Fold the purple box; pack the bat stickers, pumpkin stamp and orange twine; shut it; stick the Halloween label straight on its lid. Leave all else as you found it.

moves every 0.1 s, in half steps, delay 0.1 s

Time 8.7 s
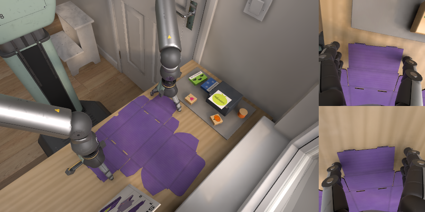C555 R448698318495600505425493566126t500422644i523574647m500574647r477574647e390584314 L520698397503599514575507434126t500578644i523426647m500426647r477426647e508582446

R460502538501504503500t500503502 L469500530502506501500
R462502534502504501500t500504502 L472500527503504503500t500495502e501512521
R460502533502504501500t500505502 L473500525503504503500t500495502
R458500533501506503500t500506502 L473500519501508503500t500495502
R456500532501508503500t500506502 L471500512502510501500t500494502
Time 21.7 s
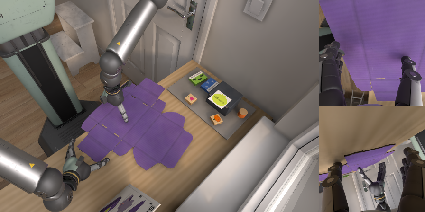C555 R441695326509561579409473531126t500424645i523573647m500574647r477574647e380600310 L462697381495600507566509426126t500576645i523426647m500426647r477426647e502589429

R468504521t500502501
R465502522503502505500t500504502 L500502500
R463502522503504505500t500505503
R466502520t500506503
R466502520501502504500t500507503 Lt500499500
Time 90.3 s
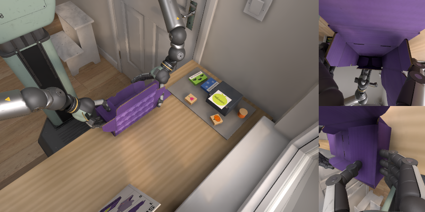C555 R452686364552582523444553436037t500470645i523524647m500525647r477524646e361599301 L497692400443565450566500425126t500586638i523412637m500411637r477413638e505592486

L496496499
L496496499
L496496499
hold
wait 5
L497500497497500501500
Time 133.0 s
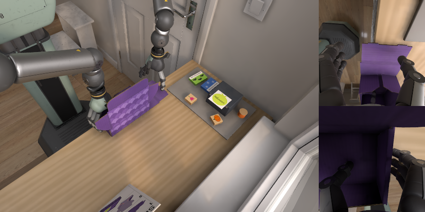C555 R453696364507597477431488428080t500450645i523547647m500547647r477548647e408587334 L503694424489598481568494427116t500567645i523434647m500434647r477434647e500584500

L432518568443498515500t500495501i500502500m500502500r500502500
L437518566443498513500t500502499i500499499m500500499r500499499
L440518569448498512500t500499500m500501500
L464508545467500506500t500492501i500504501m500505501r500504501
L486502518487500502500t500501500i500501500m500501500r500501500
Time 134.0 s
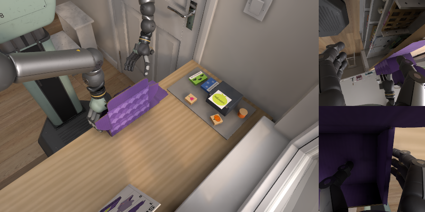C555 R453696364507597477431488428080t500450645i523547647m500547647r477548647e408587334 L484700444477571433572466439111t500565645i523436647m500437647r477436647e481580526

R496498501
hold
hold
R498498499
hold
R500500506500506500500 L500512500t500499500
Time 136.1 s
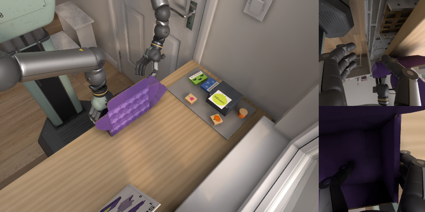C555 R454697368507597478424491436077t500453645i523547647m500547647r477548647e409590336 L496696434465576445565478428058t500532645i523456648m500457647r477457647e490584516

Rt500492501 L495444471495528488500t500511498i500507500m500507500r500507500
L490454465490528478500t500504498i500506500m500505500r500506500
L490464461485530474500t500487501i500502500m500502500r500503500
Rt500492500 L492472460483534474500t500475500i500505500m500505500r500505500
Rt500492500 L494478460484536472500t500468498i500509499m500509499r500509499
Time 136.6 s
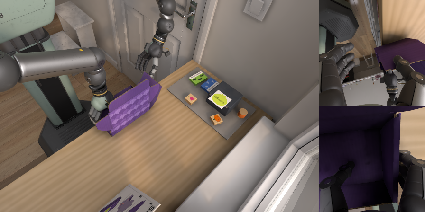C555 R454697367507597478424491436077t500452645i523547647m500547647r477548647e409590336 L495683427462579451542468415085t500556644i523454647m500454647r477454647e490582516

Rt500491500 L495486463485538470500t500464494i500514499m500515499r500514499
L495490463485540470500t500476495i500514498m500515498r500514498
L494492460486540470500t500516502i500497500m500497500r500497500
L492494460487540468500t500523505i500496501m500496501r500496501
Rt500490500 L494496460487540468500t500529504i500494501m500493501r500494501
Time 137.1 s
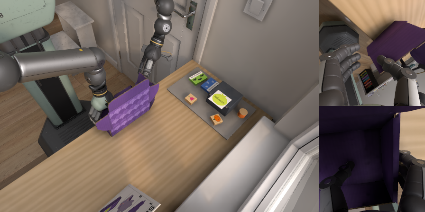C555 R454697367507597478424491436078t500452645i523547647m500547647r477548647e409590336 L494679417467582453498449414036t500521641i523467646m500468646r477467646e493583512

L493500458487540468500t500514501i500503500m500503500r500503500
L491506457486540470500t500510500i500502500m500501500r500502500
L488510458486542470500t500499500i500503500m500503500r500503500e519508468
Rt500490499 L488514460486542472500t500496500i500503500m500502500r500503500e520506464
L487518462487538475500t500492500i500505500m500505500r500505500e517510466
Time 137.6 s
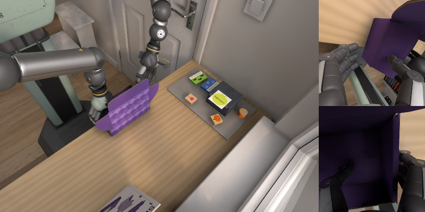C555 R454697367507597478424491436078t500452645i523547647m500547647r477548647e409590336 L492680406473584454452446430063t500545645i523464647m500464647r477464646e498586505

Rt500489499 L488526467490534480500t500490500e519510462
L489522475492524485500t500496500i500502500m500502500r500502500e514508469
L495510490496512492500t500485498i500508499m500508499r500507499e504508489
Lt500475493i500514497m500514497r500514497e501502498
Lt500472491i500515496m500516496r500515496
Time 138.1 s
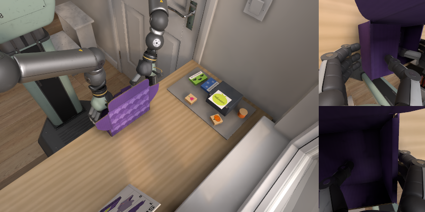C555 R454697367507597478424491436079t500451645i523547647m500547647r477548647e409590336 L489685398474584453428451451051t500537645i523469647m500468646r477469646e501588498

Rt500490500 Lt500502501i500496501m500496501r500496501
Lt500512503
Lt500519506i500488503
Lt500515503i500495501
Lt500511502
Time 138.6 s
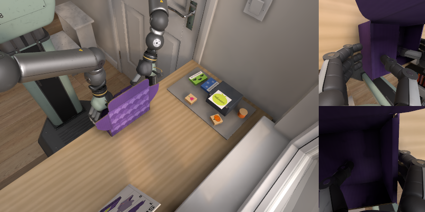C555 R454697367507597478424491436079t500451645i523547647m500547647r477548647e409590336 L490685398474584453428451451041t500530644i523471647m500471646r477471646e501587498

hold
Lt500503500
Lt500500499
Lt500498500
L500500500499500502500t500498499i500502500m500502500r500502500
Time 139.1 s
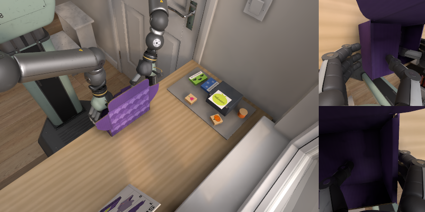C555 R454697367507597478424491436079t500451645i523547647m500547647r477548647e409590336 L490685398474584453428451451053t500540646i523469647m500469647r477469647e501587498

L502500501492502510500t500495499
L504500501487504515500t500492499i500505500m500504500r500504500
Rt500490501 L506500502484504518500t500490500
L504502501484504518500t500494499i500504499m500504499r500504499
Rt500490501 L504502501484506518500t500483496i500510498m500510498r500510498
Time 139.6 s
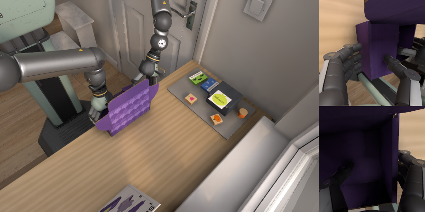C555 R454697367507597478424491436079t500451645i523547647m500547647r477548647e409590336 L490685398464577447432440457044t500534645i523473647m500473647r477472647e500588499

R497514501t500490500 L504502499481506519500t500480494i500512497m500512497r500512497
L506504500480506523500t500472490i500516496m500516496r500516496
Rt500491499 L508506501477508526500t500481493
L510506501473508531500t500490497i500508498m500508499r500507499
L508510501474508527500t500498501i500501500m500500501r500500501
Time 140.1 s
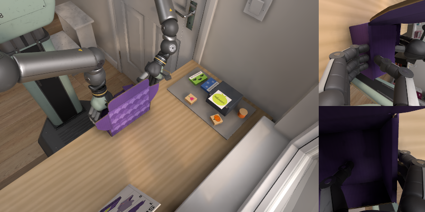C555 R454697367507597478424491436079t500451646i523547647m500547647r477548647e409590336 L492685398447558438445421474005t500510638i523487643m500488643r477488643e501592497

L504516499484504518500t500503503i500502501m500501502r500501502
L501520498494502506500t500513507i500491504m500490504r500491504
L499524497t500515506i500489503m500489503r500489503
L496524499t500514505
Lt500511503i500494501
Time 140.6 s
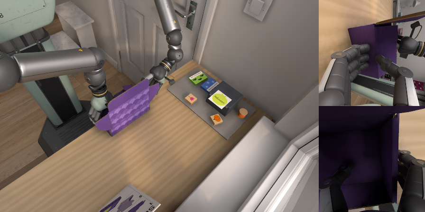C555 R454697367507597478424491436079t500451645i523547647m500547647r477548647e409590336 L494689399437541434456411487017t500519643i523484646m500484646r477484646e501599491

R498500499500500500500t500491500 L496496499500500500500t500508502
Lt500506502m500499500
Rt500498500 Lt500504501
Rt500504500 Lt500501500
Rt500506500 Lt500499500
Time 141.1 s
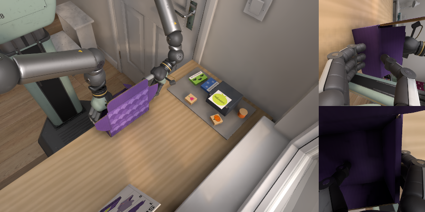C555 R454697367507597479424492436086t500444645i523547647m500548647r477548647e408590335 L494689399437540433456411487033t500529646i523479647m500479647r477478647e501599491

Rt500507500 Lt500497500
Rt500505500r500499500 L498502499t500496499
R496502501497500501500t500507500i500497500m500497500r500497500 L496508499t500495499
R496506501497500503500t500509500i500496500m500496500r500495500 L492514498t500494499
R495510503496500505500t500509500i500495500m500495500 L492518498503500499500t500494499
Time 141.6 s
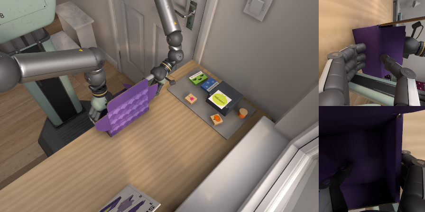C555 R454697367507597478424491436081t500449645i523547647m500548647r477548647e409589336 L494690399437540433456411488032t500528646i523479647m500479647r477478647e501600491

R495508503i500496500m500496500 L492520499t500492498
R496490501498500506500t500506501i500498500m500497500r500497500 L492518499t500490498
R495468503t500501501i500501500m500501500r500501500 Lt500487497
R500446506500498500500t500494500i500505500m500505500r500505500e509446505 Lt500484497
R499440508503496497500t500495500i500503500m500502500r500502500e503438497 Lt500482496
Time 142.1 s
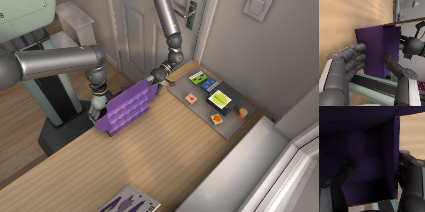C555 R454694368505597477424488436074t500454645i523546647m500546647r477547647e409588336 L494691399437539433457411488036t500533646i523479647m500479647r477478647e501601490

R498440508505494497500t500494500i500505500m500505500r500504500 Lt500481496
R501444509507494498500t500497500i500502500m500502500r500501500 Lt500480496
R510460514505492497500t500495500i500504500m500505500r500505500 Lt500479495
R518478521504490499500t500498500i500501500m500501500r500501500 Lt500478495
R525492527504488499500t500495500i500503500m500503500r500504500 Lt500477494
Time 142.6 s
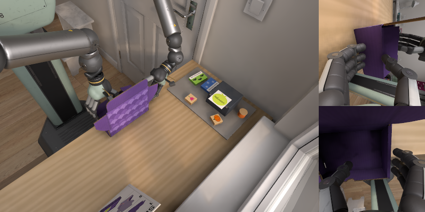C555 R455680370509598481427494432087t500447645i523552647m500552647r477552647e408576334 L494691399437539433457410488034t500530646i523479647m500479647r477478647e501601490

R527500526504488499500t500498500i500501500m500501500r500501500 Lt500476494
R526504523505490497500t500495500i500504500m500504500r500504500 Lt500475493
R521508519505492497500t500498500i500501500m500501500r500501500 Lt500474493
R515516511t500495500i500504500m500504500r500504500 Lt500474492
R513524511503498497500t500495499i500501500m500501500r500501500 Lt500474492
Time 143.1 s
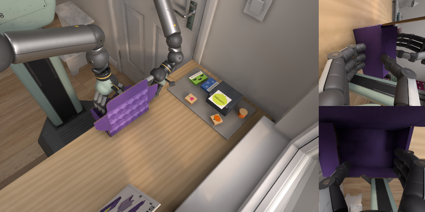C555 R462680377511598486434497425092t500446646i523555647m500556647r477556647e411577338 L494691399436539433457410489032t500528646i523479647m500479647r477478647e501601490

R511528512503498497500t500487499i500505500m500504500r500505500 Lt500474492
R509528511503498497500t500487498i500501500m500501500r500501500 L492520499506498496500t500475492
R511526512503500497500t500481497i500504499m500504499r500504499
R509526511503500497500i500500499m500501500r500500499
R511524512t500477495i500504500m500504500r500504500
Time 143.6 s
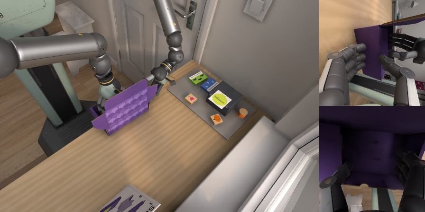C555 R464687378513598488435500424093t500448646i523559647m500559647r477559647e411581339 L494690399437539433457411489026t500522644i523479647m500479647r477478647e501600490

R513522513503500497500t500480495i500499500m500499500r500499500 L485524493
R520524517505500497500t500475493i500503500m500503500r500503500 Lt500480494
R521524519505500497500t500470492i500505500m500505500r500505500 Lt500480495
R520512517t500467491i500510500m500509500r500509500
Rt500465490i500511500m500509500r500511500 Lt500480495
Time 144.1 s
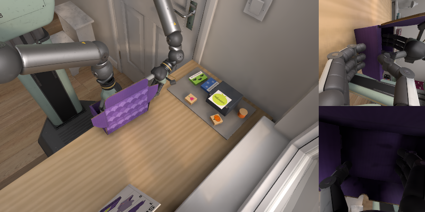C555 R465694379515599491436502423099t500445646i523562647m500563647r477562647e411586339 L495690399437539433457410489026t500522644i523479647m500479647r477478647e501600490

Rt500470491m500508500
Rt500474491i500504500r500505500
Rt500476491
Rt500476491i500501500
Rt500476491 Lt500480495
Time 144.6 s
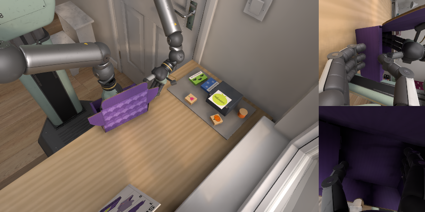C555 R465695379514599490436501423118t500438648i523574646m500574647r477574646e412587341 L495690399437538433457410489026t500522645i523479647m500479647r477478647e501601490

Lt500481495
hold
Rt500477491
hold
Lt500481494
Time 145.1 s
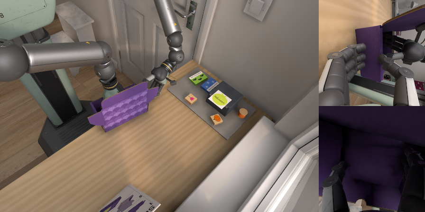C555 R466696380513599489436500423120t500436647i523574646m500574647r477574646e413587342 L495690399437539433457410489026t500523645i523479647m500479647r477478647e501601490

hold
R510488509t500478491
Rt500477491
Rt500477490
Rt500476490 Lt500481494
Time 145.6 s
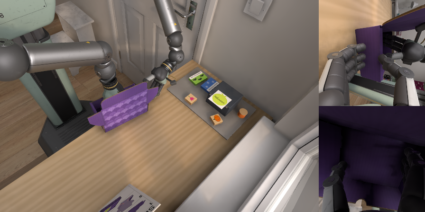C555 R466696380513599489436499423122t500434648i523574646m500574647r477574646e413587342 L495690399437539433457410489027t500523645i523479647m500479647r477478647e501600490

Rt500476489
Rt500484493i500498500m500498500r500498500
R506488506t500492497i500498501r500498501 L484522497
R504488506t500501500i500495502m500495502r500495502 L486520498t500481494
R501490503t500512501i500489503m500490503r500489503 L490518499
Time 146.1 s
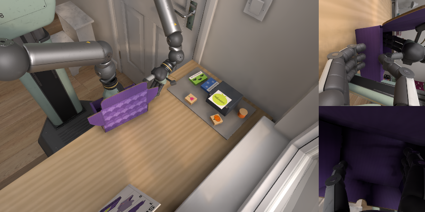C555 R466696380513599489436500423118t500436649i523573647m500572647r477573647e413587342 L495690399437539433457410489027t500523645i523479647m500479647r477478647e501600490

R500492500t500515501i500487503m500488503r500487503 L491516501
R497496497t500522500i500485503m500486503r500485503 L493512502
R495500496i500489502m500489502r500489502 L497510503t500482494
R493500496t500514499i500491501m500491501r500491501 L499508504
R491500495t500509498i500493500m500493500r500493500 L501506504
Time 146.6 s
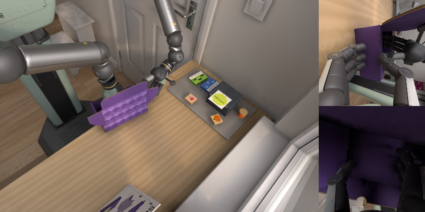C555 R466695380515598491436503424082t500457650i523557651m500557651r477557651e411587340 L494690399437540433457411488025t500522645i523479647m500479647r477478647e501600490

R491500495t500508497i500493499m500493499r500493499 L501506503t500484494
R491502495t500477495i500514496m500514496r500514496 L501506503t500485494
R492502498t500475496i500513496m500513496r500512496 Lt500486495
R492500498t500490497i500492497m500492497r500492497 Lt500488495
R492500498t500500497i500488498m500488498r500488498
